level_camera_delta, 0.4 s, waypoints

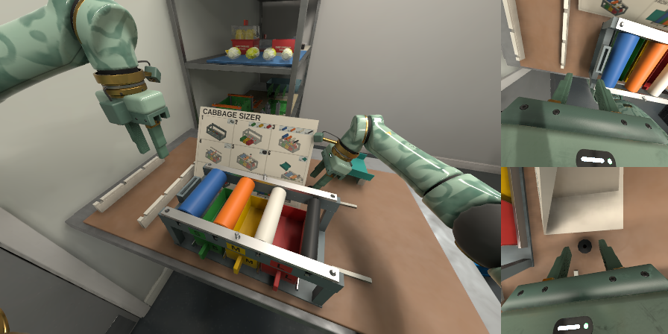R 221 393 413, -37 93 7, 16 -1 99, 52. L -214 201 309, 0 100 -1, 94 0 -35, 44. Base. Head 18 39. Camera 461, 0 63 78, 100 0 0

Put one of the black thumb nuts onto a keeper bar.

R501540499 L500500500 B500500500
